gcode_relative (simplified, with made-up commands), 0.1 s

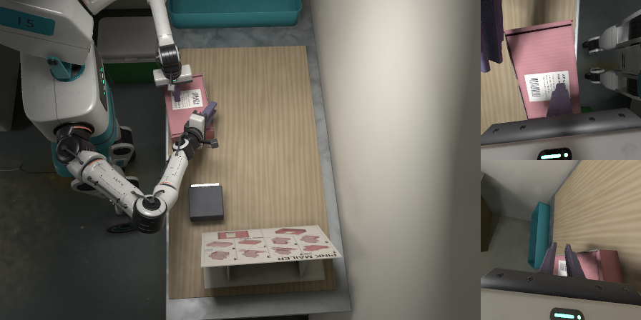R 489 -60 142, 50 74 -45, -16 -43 -89, 22. L 369 28 103, 0 -6 -100, -100 -1 0, 0. Base. Camera 381 -797 1616, 11 33 -94, 98 -20 4

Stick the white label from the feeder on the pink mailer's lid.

T2 G91 G1 X12.5 Y-4.1 Z-0.9
